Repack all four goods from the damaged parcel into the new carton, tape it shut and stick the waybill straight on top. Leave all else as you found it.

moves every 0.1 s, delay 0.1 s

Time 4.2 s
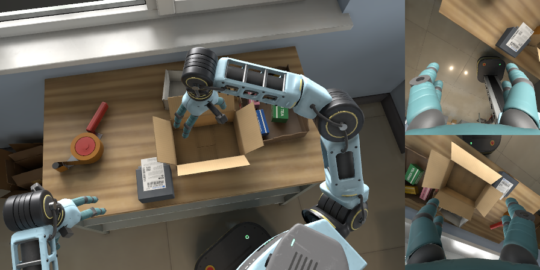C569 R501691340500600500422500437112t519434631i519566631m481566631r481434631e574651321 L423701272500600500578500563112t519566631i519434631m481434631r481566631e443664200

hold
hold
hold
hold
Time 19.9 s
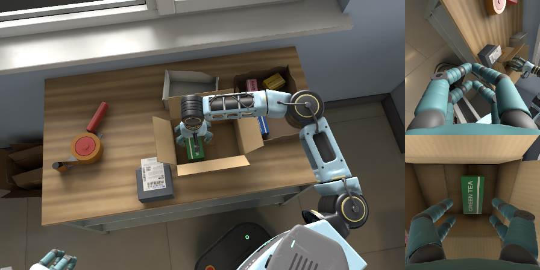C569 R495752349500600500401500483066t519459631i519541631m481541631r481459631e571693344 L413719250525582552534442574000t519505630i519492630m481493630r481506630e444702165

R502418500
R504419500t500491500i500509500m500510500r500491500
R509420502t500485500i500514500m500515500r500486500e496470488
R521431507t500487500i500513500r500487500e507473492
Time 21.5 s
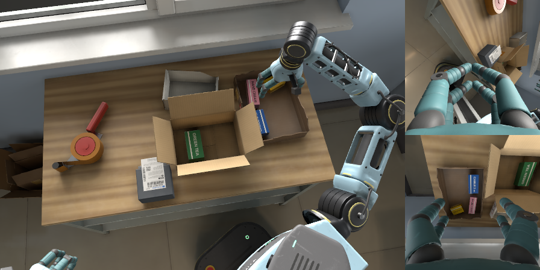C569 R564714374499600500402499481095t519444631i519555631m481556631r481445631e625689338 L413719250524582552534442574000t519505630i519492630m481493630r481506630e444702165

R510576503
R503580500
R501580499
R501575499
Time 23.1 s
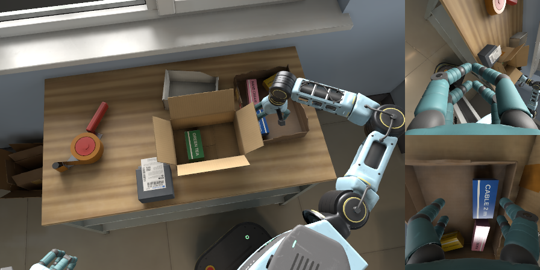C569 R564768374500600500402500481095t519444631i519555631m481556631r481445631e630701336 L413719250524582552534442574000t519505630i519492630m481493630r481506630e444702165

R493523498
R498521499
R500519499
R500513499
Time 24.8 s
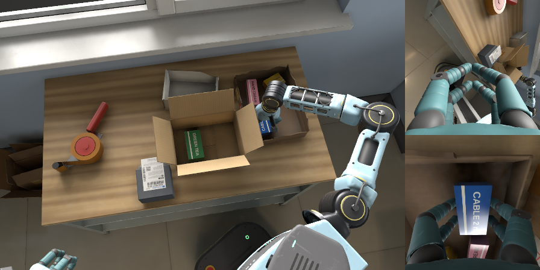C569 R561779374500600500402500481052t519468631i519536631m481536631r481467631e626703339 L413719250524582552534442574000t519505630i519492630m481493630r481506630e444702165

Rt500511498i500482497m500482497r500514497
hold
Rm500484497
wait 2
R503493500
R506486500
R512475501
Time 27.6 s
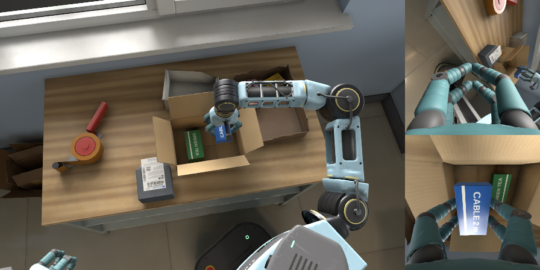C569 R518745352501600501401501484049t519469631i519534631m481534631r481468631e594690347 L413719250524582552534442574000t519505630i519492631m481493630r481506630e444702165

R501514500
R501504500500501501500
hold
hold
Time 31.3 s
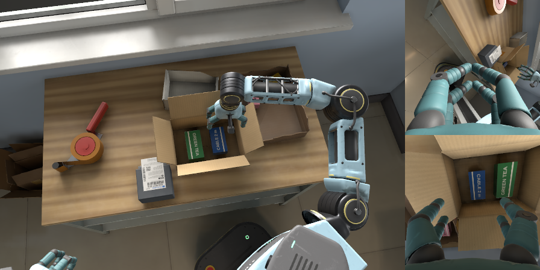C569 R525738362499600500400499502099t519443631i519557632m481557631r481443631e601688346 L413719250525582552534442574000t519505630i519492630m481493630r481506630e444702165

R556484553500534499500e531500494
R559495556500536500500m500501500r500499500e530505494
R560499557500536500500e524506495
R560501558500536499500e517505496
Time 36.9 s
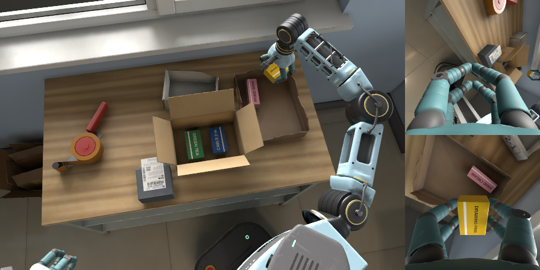C569 R564735401500600501434499575047t519470631i519533631m481532631r481469631e614690343 L413719250524582552534443574000t519505630i519492631m481493630r481506630e444702165

R441486450499475500500
R440493449499475500500e474490504 Lm500503499
R439498449499474500500e469490504
R438500449499474501500e465490503
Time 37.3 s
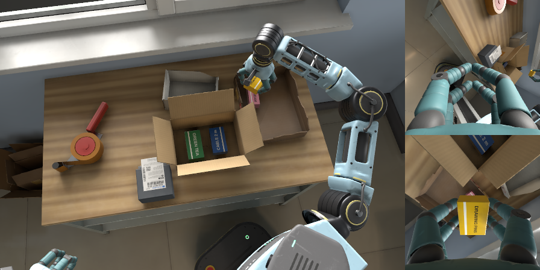C569 R541728383501600501413500549047t519470631i519533631m481532631r481469631e605686345 L413719250524582552534443574000t519505630i519492631m481493630r481506630e444702165

R438500448499474501500
R439500448499474500500
R439501448499474500500
R440507449500474501500e450497496
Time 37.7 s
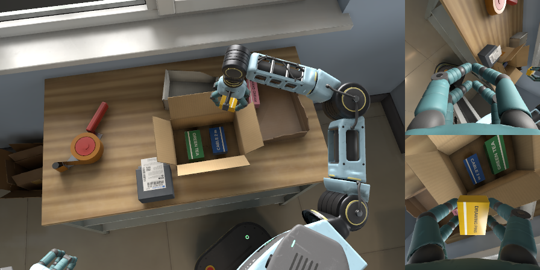C569 R521728367500600501403500524047t519470631i519533631m481532631r481469631e594684345 L413719250524582552534443574000t519505630i519492631m481493630r481506630e444702165

R442516452500475501500e450500494
R452534459499479501500e457509495
R463549468499484501500e465518497
R478554480499490501500e479523500
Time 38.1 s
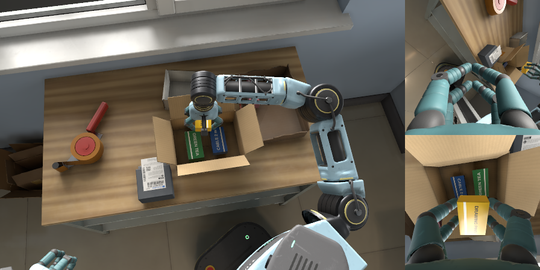C569 R501733351501600501400501494047t519470631i519533631m481532631r481469631e577683344 L413719250524582552534442574000t519505630i519492631m481493630r481506630e444702165

R490548490e488520501
R498531496
hold
hold
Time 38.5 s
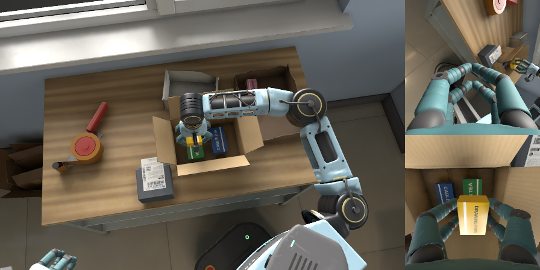C569 R495750346500600500401501485047t519470631i519533631m481532631r481469631e572690344 L413719250524582552534442574000t519505630i519492631m481493630r481506630e444702165

hold
Lm500504499
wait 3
R502500501
hold
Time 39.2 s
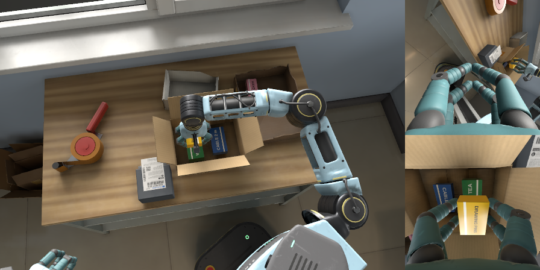C569 R495751346500600500401500485047t519470631i519533631m481532631r481469631e572690344 L413719250524582552534442574000t519505630i519492631m481493631r481506630e444702165

hold
hold
hold
R502513497500498500500
R502526495500497500500
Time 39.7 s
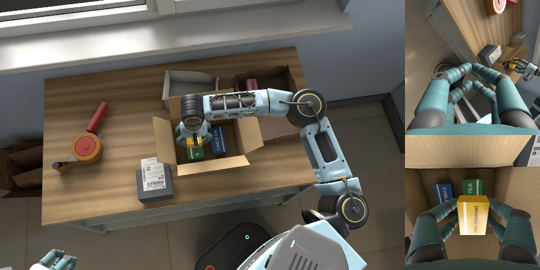C569 R495751346500600500401500485047t519470631i519533631m481532631r481469631e572691344 L413719250524582552534442574000t519505630i519492631m481493631r481506630e444702165

R502535495500497500500 Li500504498
R502534497
R502527499
R502519500
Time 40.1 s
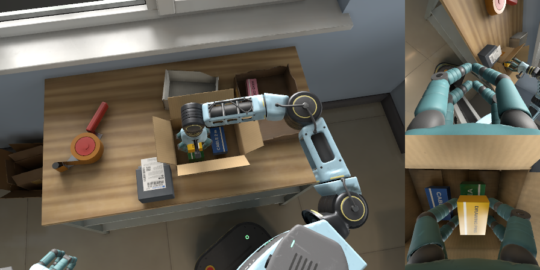C569 R495763345500600500402500482047t519470631i519533631m481532631r481469631e571695345 L413719250524582552534442574000t519505630i519492630m481493631r481506630e444702165

R502510500
hold
Li500503499
hold
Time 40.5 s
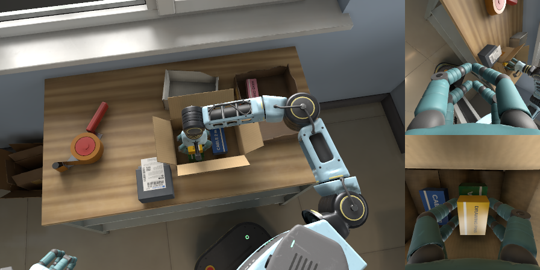C569 R495766345500600500402500482047t519470631i519533631m481532631r481469631e571698345 L413719250524582552534442574000t519505630i519492630m481493631r481506630e444702165

hold
Rt500505499i500492499m500492499r500507499
Rt500499500i500499500m500499500r500499500
Rt500498500i500502500m500502500r500498500
Rt500496500i500504500m500504500r500496500
Rt500494500i500506500m500506500r500494500
Rt500494500i500506500m500506500
Rt500496500i500502500m500503500r500497500
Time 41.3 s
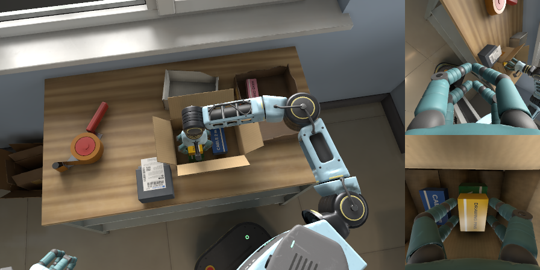C569 R495766345500600500402500482057t519464631i519537631m481537631r481464631e571698345 L413719250524582552534442574000t519505630i519492630m481493631r481506630e444702165

R501500500
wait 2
R501491499
R502475500e501486499
R505456503
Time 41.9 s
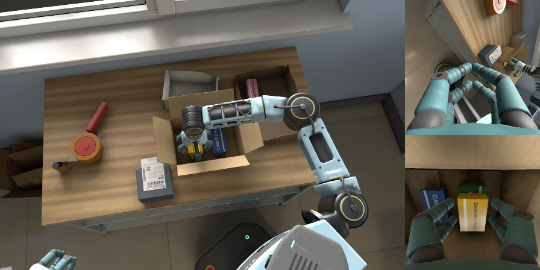C569 R495766345500600500402500482061t519462631i519539631m481539631r481462631e571698345 L413719250525582552534442574000t519505630i519492630m481493631r481506630e444702165

R510440509 Lm500503499
R519436519500501500500t500502501i500497500m500497500r500503500
R529440531t500506500i500492499m500492499r500508499
R539453542500502500500t500502500i500498500m500498500r500502500e532483502
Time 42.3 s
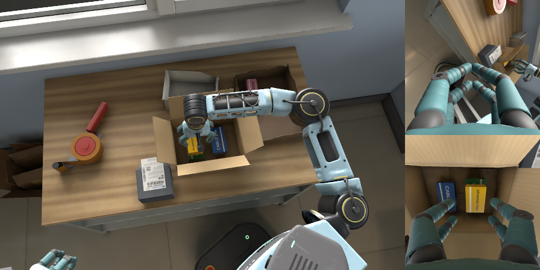C569 R498748348500600500402500483060t519462631i519538631m481538631r481462631e575690345 L413719250525582552534442574000t519505630i519492630m481493631r481506630e444702165

R546468551500503500500t500506499i500492499m500492499r500508499
R550482555500503499500t500501500i500500501m500500501r500499500
R552492558500503499500i500500501m500501500r500499500
R553497559500503499500i500502500m500502500
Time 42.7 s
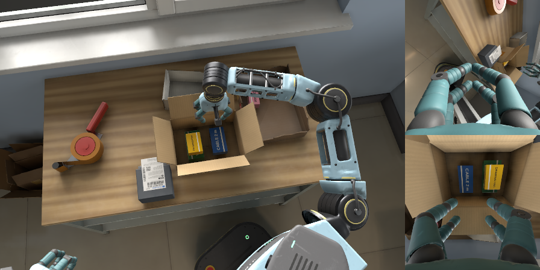C569 R515734367499600500401499486049t519467631i519532631m481532631r481468631e590686346 L413719250525582552534442574000t519505630i519492630m481493631r481506630e444702165

R554500559500503500500t500499500e525505501
R555501559501503499500e520503500
R554502559501503499500e512503500
R553508558501504499500e506506501
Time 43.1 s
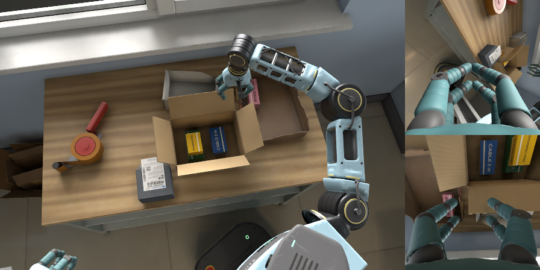C569 R533734387499600500401499489052t519466631i519534631m481534631r481466631e598688346 L413719250524582552534442574000t519505630i519492630m481493631r481506630e444702165

R550519555
R544535548501503500500
R535552537
R524559524
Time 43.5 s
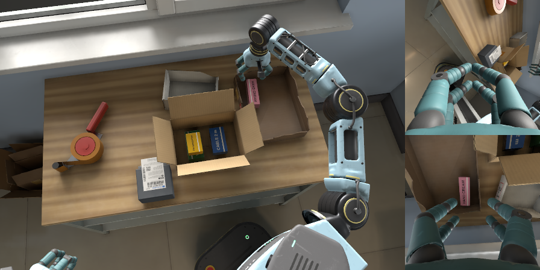C569 R548739404499600499400499492052t519466631i519534631m481534631r481466631e599691347 L413719250524582552534442574000t519505630i519492630m481493631r481506630e444702165

R513556512501501499500
R506541505
R502522501
hold
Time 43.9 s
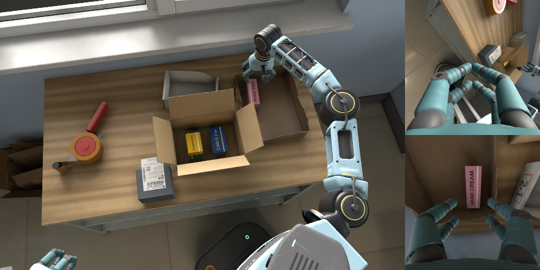C569 R554759410500600499400500494052t519466631i519534631m481534631r481466631e598700348 L413719251524582552534443574000t519505630i519492630m481493631r481506630e444702165

hold
R501500499
hold
hold
hold
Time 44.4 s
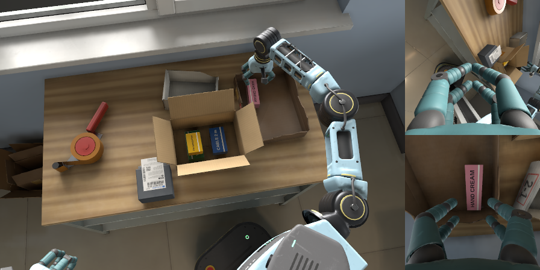C569 R554760411500600500400500494052t519466631i519534631m481534631r481466631e598700348 L413719250524582552534442574000t519505630i519492630m481493631r481506630e444702165

R500500498
hold
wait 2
R500503491
R499507483e514499498
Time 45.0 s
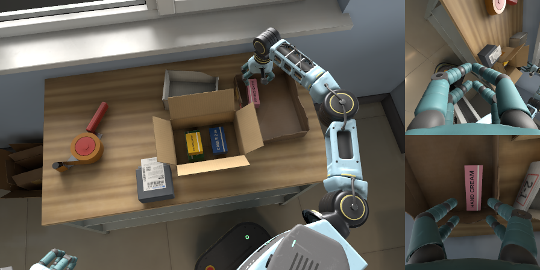C569 R554760410500600500400500494052t519466631i519534631m481534631r481466631e599700348 L413719250524582552534442574000t519505630i519492630m481493631r481506630e444702165

R499514482e514501498
R500518487e507503499
R501522494e501507500
R501523498e496508501
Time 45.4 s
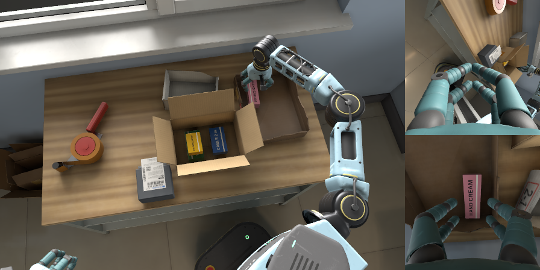C569 R553764405500600501400500494052t519466631i519534631m481534631r481466631e603700347 L413719250524582552534442574000t519505630i519492630m481493631r481506630e444702165

R500522500
R500521499t500506500i500494500m500494500r500506500
R501520499t500501500i500498500m500498500r500502500
R502518499t500505499i500492499m500492499r500508499
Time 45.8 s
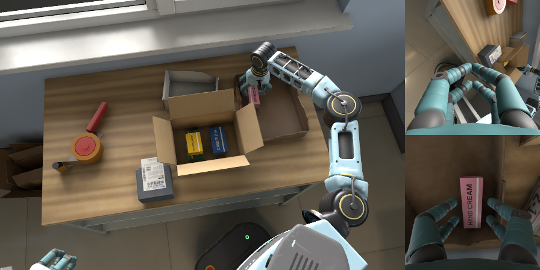C569 R553773405500600500400500494050t519467631i519533631m481533631r481467631e602703347 L413719250524582552534442574000t519505630i519492630m481493631r481506630e444702165

R501512500t500505500i500495500m500495500r500505500
R501506500m500495500
Rt500504501i500496501m500496501r500504501
Rt500500501i500499500m500499500r500501500
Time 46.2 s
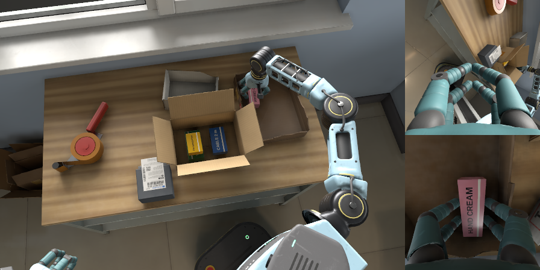C569 R553778405500600500400500494038t519473631i519527631m481527631r481473631e601705347 L413719250524582552534442574000t519505630i519492630m481493631r481506630e444702165

Rt500504499i500494499m500494499r500506499
Rt500508498i500488497m500488497r500512497
Rt500510497i500485496m500485496r500515496
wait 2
R501484499
R501467499 Li500504499
R500447499
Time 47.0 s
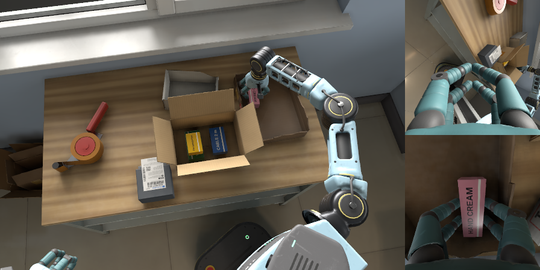C569 R553775405500600500400500494035t519475631i519525631m481525631r481475631e602703347 L413719251524582552534443574000t519505630i519492630m481493631r481506630e444702165

R500434498e503476499 Lm500504498
R499426497e500472498 Li500504498
R498424494500499500500
R492426486
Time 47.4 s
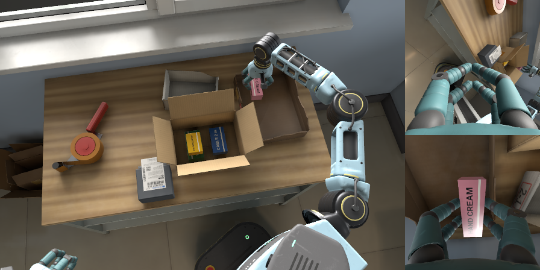C569 R553753405500600500400500494035t519475631i519525631m481525631r481475631e604695346 L413719250524582552534442574000t519505630i519492631m481494630r481507630e444702165

R486430477 Lm500503499
R477440465500498500500
R469452454e495480497
R463468445499497500500e493484498 Li500503499
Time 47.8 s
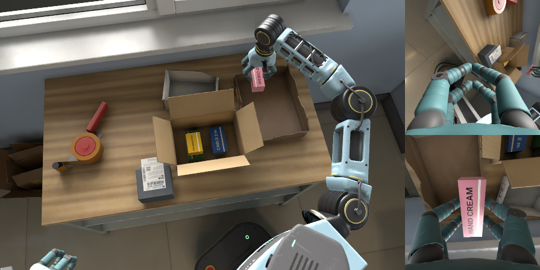C569 R548732398499600501400500492035t519475631i519525631m481525631r481475631e604689345 L413719250524582552534443574000t519505630i519492630m481493630r481507630e444702165

R459481440499497500500e492488498
R458493437499497500500e487492500
R457501437499497500500e483496501
R459513439499497500500e481499502
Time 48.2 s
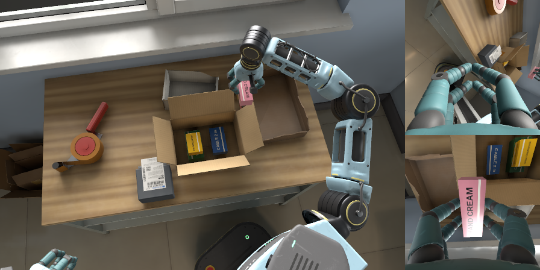C569 R532723376500600501401500489035t519475631i519525631m481525631r481475631e600684345 L413719250524582552534443574000t519505630i519492631m481493631r481506630e444702165

R462527444499497500500e479504503
R470544455e482510504
R479556467e487514504
R489557480499499501500
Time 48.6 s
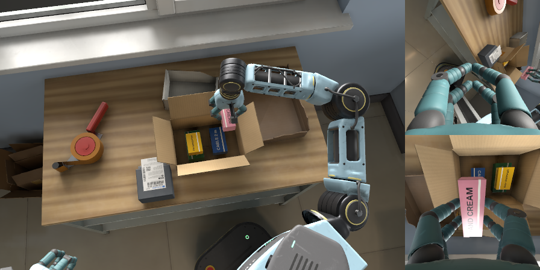C569 R519734358501600501401501486035t519475631i519525631m481525631r481475631e594686346 L413719250525582552534442574000t519505630i519492631m481493631r481506630e444702165

R496548490499499501500
R500529496
R501514499
hold
